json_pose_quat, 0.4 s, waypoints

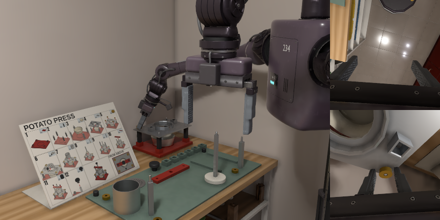R 502 -679 122, 42 -10 -90, 23 97 0, 36. L 377 277 423, 0 0 -100, -78 62 0, 110. Base. Camera 530 887 615, -9 -96 -26, -100 10 -1
{"right": {"position": [0.502, -0.679, 0.122], "rotation": [0.217, 0.110, 0.969, -0.026], "gripper": 0.036}, "left": {"position": [0.377, 0.277, 0.423], "rotation": [0.001, -0.434, 0.901, 0.000], "gripper": 0.110}, "base": [0.000, 0.000, 0.000]}

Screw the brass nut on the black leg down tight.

{"right": {"position": [0.502, -0.680, 0.120], "rotation": [0.220, -0.020, 0.975, 0.004], "gripper": 0.021}, "left": {"position": [0.378, 0.277, 0.423], "rotation": [0.000, -0.434, 0.901, 0.000]}}
